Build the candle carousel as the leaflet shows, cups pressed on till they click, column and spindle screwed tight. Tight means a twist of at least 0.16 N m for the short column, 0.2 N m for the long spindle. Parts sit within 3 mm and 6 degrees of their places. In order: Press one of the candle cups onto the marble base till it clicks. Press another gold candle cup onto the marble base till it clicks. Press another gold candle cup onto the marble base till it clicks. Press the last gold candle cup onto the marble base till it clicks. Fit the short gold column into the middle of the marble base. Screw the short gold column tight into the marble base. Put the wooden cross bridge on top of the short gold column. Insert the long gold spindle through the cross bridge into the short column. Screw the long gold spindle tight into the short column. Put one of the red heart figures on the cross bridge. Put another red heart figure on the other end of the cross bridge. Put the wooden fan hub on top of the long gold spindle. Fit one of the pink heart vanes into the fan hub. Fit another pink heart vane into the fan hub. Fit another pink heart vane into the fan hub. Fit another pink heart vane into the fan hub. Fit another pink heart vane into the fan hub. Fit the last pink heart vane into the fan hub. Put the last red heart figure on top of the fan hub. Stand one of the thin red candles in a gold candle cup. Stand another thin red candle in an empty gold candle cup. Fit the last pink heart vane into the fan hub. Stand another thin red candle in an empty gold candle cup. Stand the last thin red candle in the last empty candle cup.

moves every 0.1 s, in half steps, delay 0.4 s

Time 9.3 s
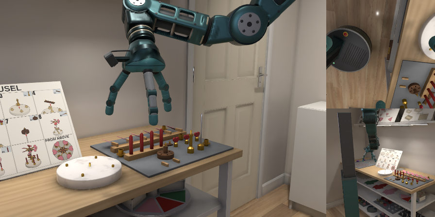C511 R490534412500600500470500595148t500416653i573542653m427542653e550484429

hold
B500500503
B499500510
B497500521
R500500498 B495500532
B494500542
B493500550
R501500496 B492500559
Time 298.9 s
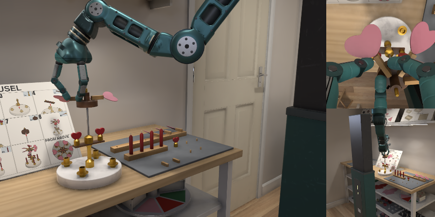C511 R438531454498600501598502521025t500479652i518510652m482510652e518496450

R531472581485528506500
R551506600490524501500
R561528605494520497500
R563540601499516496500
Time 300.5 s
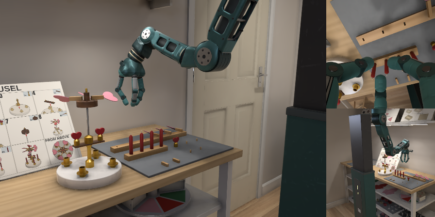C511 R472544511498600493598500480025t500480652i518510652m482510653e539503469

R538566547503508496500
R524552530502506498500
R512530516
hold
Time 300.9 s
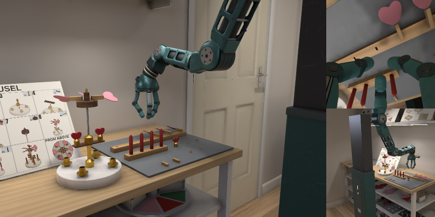C511 R487562530502600495595497470025t500480652i518510652m482510653e543502475

hold
hold
hold
hold
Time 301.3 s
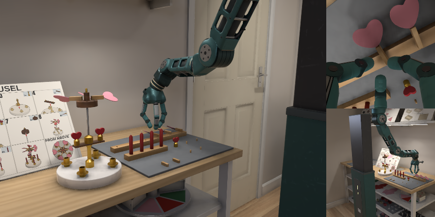C511 R493573537503600495594496466025t500480652i518510652m482510653e543500480

R500518498
R500536498500498500500
R498542498
R498534500
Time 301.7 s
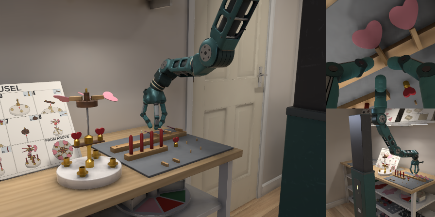C511 R493573537503600496594496466025t500480652i518510652m482510653e543500479

R500520500
hold
hold
hold
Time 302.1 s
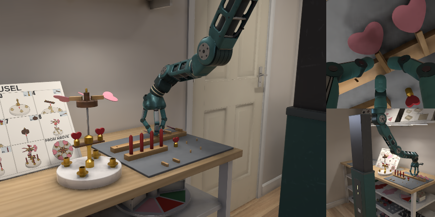C511 R493580537503600496594496467025t500480652i518510652m482510653e542499481

R500500500t500505500i497498500m505497499
hold
Rt500505500i496498500m505497500
Rt500505500i496498500m504498500
Rt500505500i496498500m504498500
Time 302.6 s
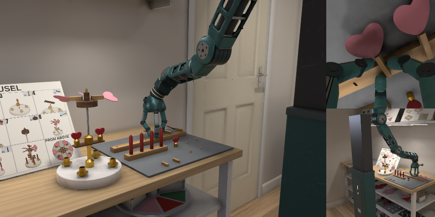C511 R493582537503600496594496467024t500480652i518510652m482510653e541498482

Rt500505500i499499500m505497500
Rt500499500i501500500m505497500
R500502500m505497500
Rm506497500
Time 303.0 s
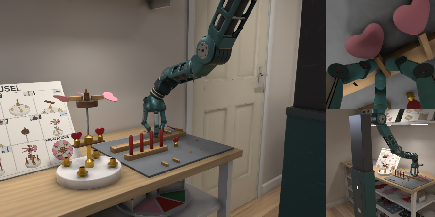C511 R493582537503600496594496467013t500487653i514508652m488507653e541498482

Rt500504498i496497498m504498497
Rt500508497i491495496m508496494
Rt500511496i487493494m511494492
Rt500508497i488493494
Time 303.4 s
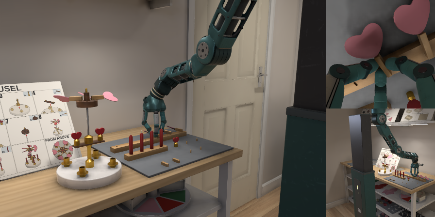C511 R493582537503600496594496467011t500487653i515509653m491505654e541498482

Rt500506497
R500494500
R500482500
R500470502
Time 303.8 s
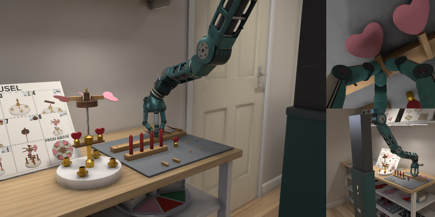C511 R494582537503600496594496467005t500492651i514508652m493504652e541498482

R500464500
R500470498
R500484498
hold
hold
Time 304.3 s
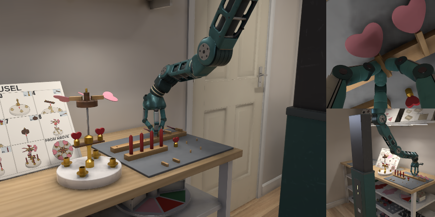C511 R493578537503600496594496467004t500492651i514508652m494504652e542499481

R486486486500492500500
R472468468502484502500
R463454449503476504500
R456442438503472504500
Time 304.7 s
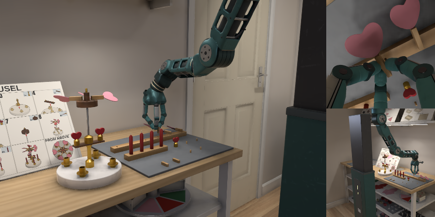C511 R494574537503600496594496467004t500492651i514508652m494504652e543500479

R449434431503468506500
R445432428503466506500
R443430426503464506500
R444430424503466506500
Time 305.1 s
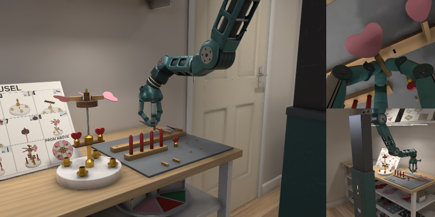C511 R489569531501600498597498477004t500492651i514508652m494504652e543502475

R444430424503466506500
R444430424505466507500
R444430424505464507500
R444432422503464506500
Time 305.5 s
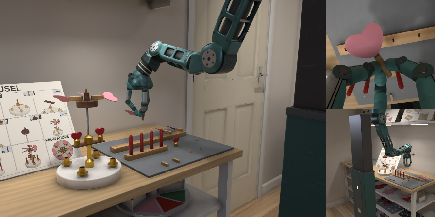C511 R477554516497600501600503501004t500492651i514508652m494504652e542504468

R444434422503464506500
R444436420505464507500
R447442416505462505500
R447446414504460503500
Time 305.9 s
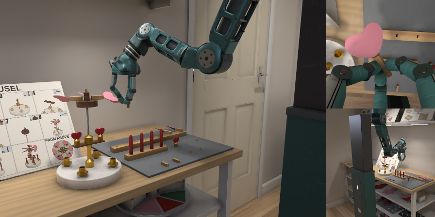C511 R467541502492600504597507523004t500492651i514508652m494504652e538504465

R445454412502456498500
R446462410503454496500
R446474410501450494500
R448486410499446492500
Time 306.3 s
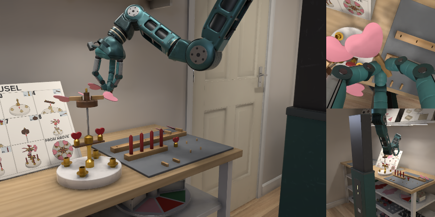C511 R454526482486599505585509551004t500492651i514508652m494504652e530501462

R453502413497448492500
R462518422497454492500
R475532442497464492500
R486534466499476494500
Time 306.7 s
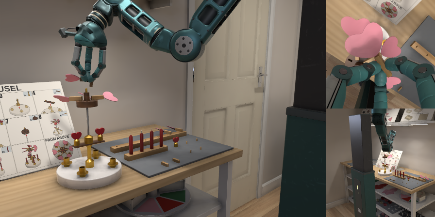C511 R443518463487599503564506577004t500492651i514508652m494504652e517494459

R494524485501488496500
R499508496
hold
hold
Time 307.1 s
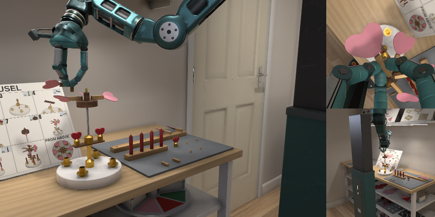C511 R435521447494600499535503594004t500492651i514508652m494504652e506486454

R522504505500498500500
R539506507502494498500
R539512507
R526514503502496498500
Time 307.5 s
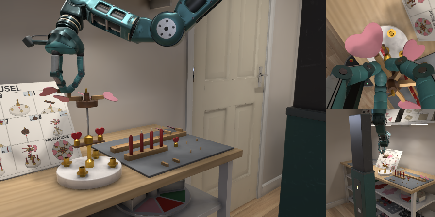C511 R434524445496600499530502595004t500492651i514508652m494504652e505485453

R512516502
R502514500
R498510500
R500504500
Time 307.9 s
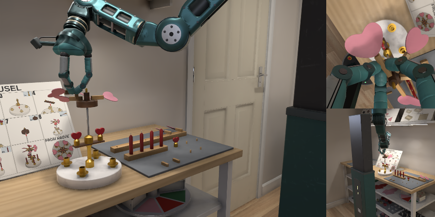C511 R440525446497600500527501596004t500492651i514508652m494504652e509489453

hold
hold
hold
R500510500
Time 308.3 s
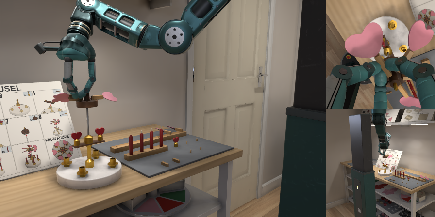C511 R442528446497600500526501597004t500492651i514508652m494504652e510490453

R500518500
R500516500
hold
hold
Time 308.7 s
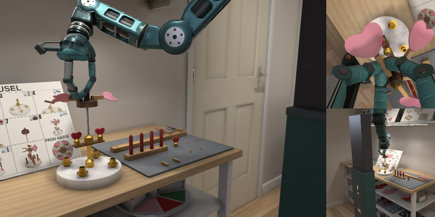C511 R442528446497600500526501597004t500492651i514508652m494504652e510490453

hold
R498500502500512500500
R493500505500524500500
R493500507500536500500
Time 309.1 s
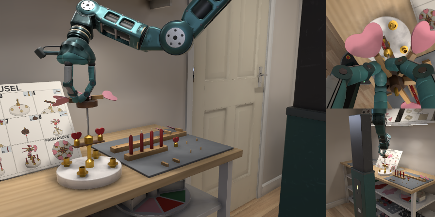C511 R442531446497600500526501597004t500492651i514508652m494504652e511490453

R493500509500542500500
R493500509500546500500
R490500511500550500500
R492500513500550500500
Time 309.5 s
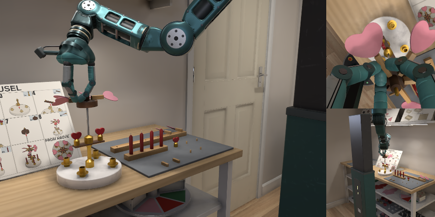C511 R441531447497600500534501594004t500492651i514508652m494504652e511491453

R494500513500550502500
R494500513502550502500
R496500514502550500500
R498500514500548500500
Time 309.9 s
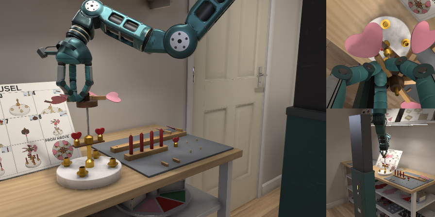C511 R439531449498600501563500578004t500492651i514508652m494504652e514493452

R498500514500546500500
R498500512500538500500
R499500508500528500500
R499500504502516500500
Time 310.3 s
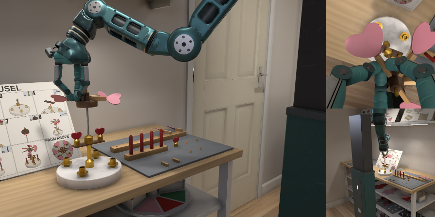C511 R438531451498600502584501554004t500492651i514508652m494504652e516495451

hold
hold
Rm509495494
Rt500501498i492495496m504497496
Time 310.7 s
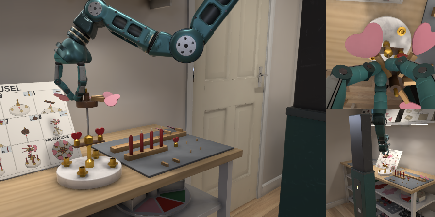C511 R438531454499600502597501526004t500492651i514508652m494504652e517496450

Rt500494500i498499498m496503499
Rt500489502i503502500m490506501
Rt500488502i504502500m489506501
Rt500491502m490506502
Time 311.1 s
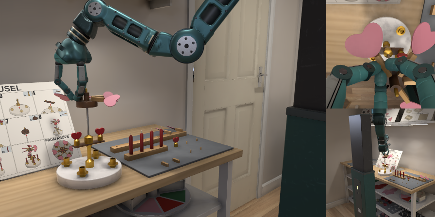C511 R438531454499600503598501521004t500492651i514508652m494504652e517496449

Rt500497500
hold
R502500500t500501500
hold
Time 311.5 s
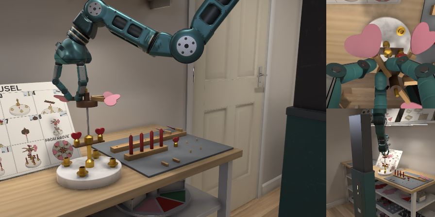C511 R438531454499600503598501521018t500482652i516509652m486508651e517496449

R500496500
R500478500
R501456504498504502500m500500501
R507442525491514507500m502499500
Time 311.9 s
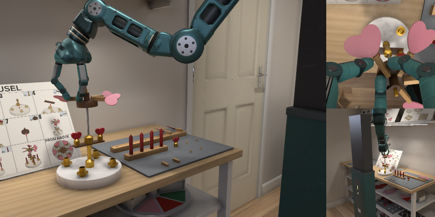C511 R438531454499600503598501521025t500479652i518510652m482511652e517496449

R515442551487524508500
R536468579489528507500
R553500598492526503500
R565526604496522499500
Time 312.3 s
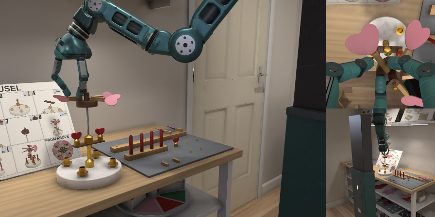C511 R438528454499600503598501521026t500480653i518510652m480511653e516495450

R567536600498520498500
R568544596499518496500
R568546592499518494500
R569550590501516494500
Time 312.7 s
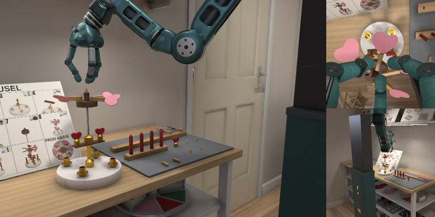C511 R444519469493600495600507502025t500480653i518510652m482510653e520497457

R571554590501514494500
R573556590501512494500
R573556589501512496500
R573558587501510496500
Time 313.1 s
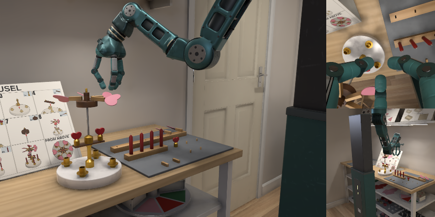C511 R459528490495600494599504488025t500480653i518510652m482510653e531501463

R573558587501510494500
R573558587503510494500
R571560586503508496500
R571564586503508496500
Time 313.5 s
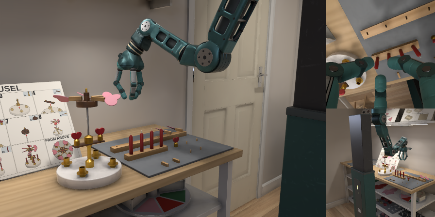C511 R473540509498600494598501479025t500480653i518510652m482510653e539503467

R569566584503508496500
R565568575502506498500
R556568566502504498500
R544564550502504498500
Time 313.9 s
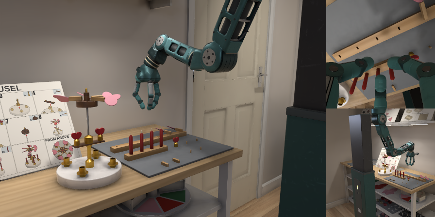C511 R489552527501600495596498472025t500480653i518510652m482510653e544503473

R528552532504504499500
R512528514
R503508504
hold
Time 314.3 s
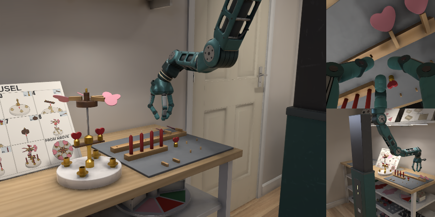C511 R502567543502600495595496468025t500480653i518510652m482510653e547500482

R500500498
hold
hold
R500518500
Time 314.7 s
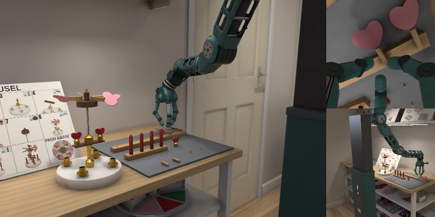C511 R506574548503600496594496466025t500480653i518510652m482510653e547498486

R500536498
R500540498
R500534500500498500500
R500520502
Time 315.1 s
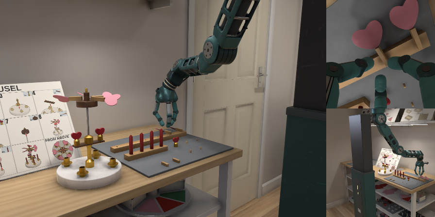C511 R506574548503600497594496466025t500480653i518510652m482510653e547498486

R502508500500500500500
Ri500500501
hold
Rt500503500i499499501m503498500
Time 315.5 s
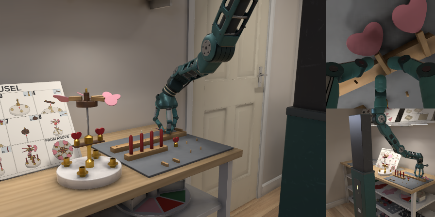C511 R506581548503600496594496467025t500480653i518510652m482510653e546495489

Rt500505500i496498500m505497500
Rt500505500
Rt500505500i495497500m505497500
Rt500505500i496498500m505497500
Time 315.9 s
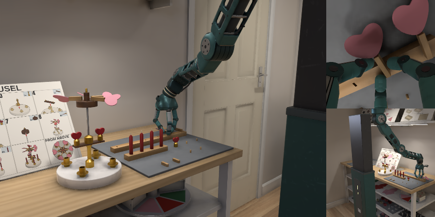C511 R506582548503600496594496467024t500480653i517510652m482510653e545495490

Rt500505500i498499500m505497500
Rt500500499i500500499m506497500
Rm506496499
Rt500501499i499499499
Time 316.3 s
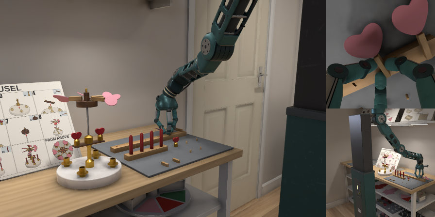C511 R506582548503600497594496467013t500486653i514508653m488507653e545495490

Rt500506498i494496497m505497496
Rt500509497i489494495m509495494
Rt500509496i487492493m511494492
R498500502i488493494
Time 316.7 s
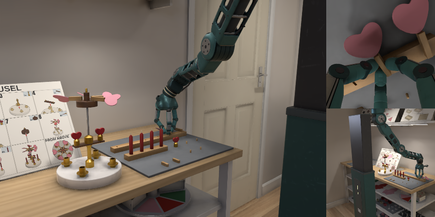C511 R506582547503600496594496467010t500487652i515509653m491505654e545495489

R498488502t500506497
R498474502
R500464502
R500464500
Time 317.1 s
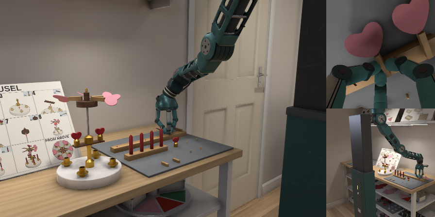C511 R506582547503600496594496467005t500492651i514508652m493504652e545495489

R500478500
R500492498
hold
hold
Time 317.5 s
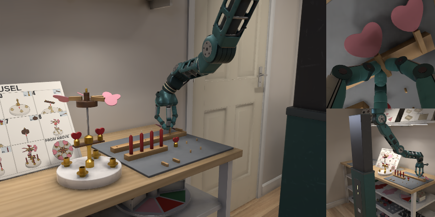C511 R506576548503600496594496467004t500492651i514508652m494504651e546497487

R486488486500490500500
R470474470500480502500
R454460451499472504500
R445452440497466504500
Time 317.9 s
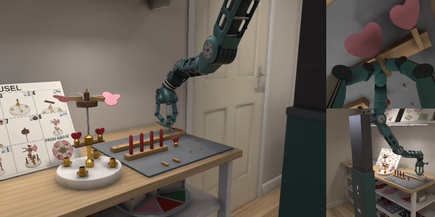C511 R506574548503600496594496467004t500492651i514508652m494504651e547498486

R439446431497460504500
R437442429499458506500
R435440429499458508500
R433438428501460508500
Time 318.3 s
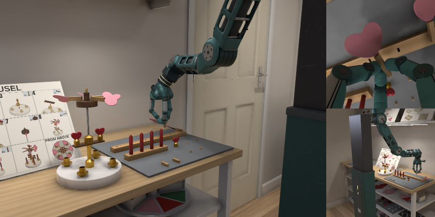C511 R501570542502600497598497479004t500492651i514508652m494504651e546500482

R435440427501462508500
R435440425501462510500
R435438425500462512500
R435438427502462512500
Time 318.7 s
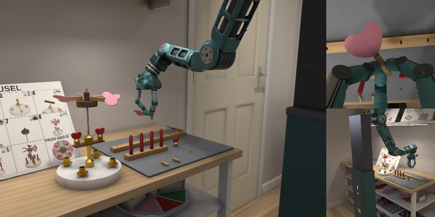C511 R486556525499600497599502512004t500492651i514508652m494504651e543502476

R435438425502464512500
R436440423502466512500
R436442421502468512500
R439444417504468513500
